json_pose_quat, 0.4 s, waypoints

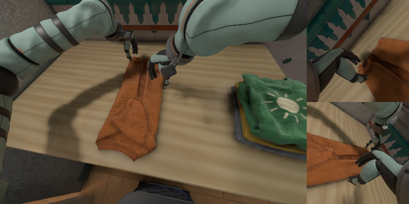R 537 57 866, -7 5 -100, 68 73 -2, 42, tips 13 12 104, 18 67 106, 4 67 105. L 706 194 838, -2 -6 -100, -99 13 1, 42, tips 13 -12 104, 18 -66 106, 3 -67 105. Base. Head 10 33. Camera 290 16 1124, 53 14 -83, 16 -98 -7
{"right": {"position": [0.537, 0.057, 0.866], "rotation": [0.043, -0.365, -0.930, -0.008], "gripper": 0.042, "thumb": [0.013, 0.012, 0.104], "index": [0.018, 0.067, 0.106], "middle": [0.004, 0.067, 0.105]}, "left": {"position": [0.706, 0.194, 0.838], "rotation": [0.026, 0.659, -0.752, 0.014], "gripper": 0.042, "thumb": [0.013, -0.012, 0.104], "index": [0.018, -0.066, 0.106], "middle": [0.003, -0.067, 0.105]}, "base": [0.000, 0.000, 0.000], "head": [0.174, 0.576]}

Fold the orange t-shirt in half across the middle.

{"right": {"position": [0.683, 0.080, 0.856], "rotation": [0.072, -0.565, -0.822, -0.031], "gripper": 0.043, "thumb": [0.013, 0.012, 0.105], "index": [0.018, 0.068, 0.106], "middle": [0.004, 0.068, 0.105]}, "left": {"position": [0.719, 0.195, 0.844], "rotation": [0.073, 0.638, -0.766, 0.025], "thumb": [0.012, -0.011, 0.104]}}
